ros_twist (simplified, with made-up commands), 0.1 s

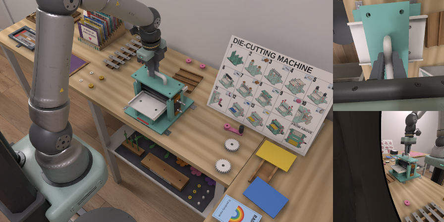R 488 7 192, 0 0 -100, 100 0 0, 13. Camera -168 -634 981, 50 45 -74, 63 -78 -5

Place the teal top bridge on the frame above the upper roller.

twist: {linear: {x: 0.001, y: 0.000, z: -0.014}, angular: {x: 0.00, y: 0.00, z: 0.00}}
gripper: {position: 0.008}
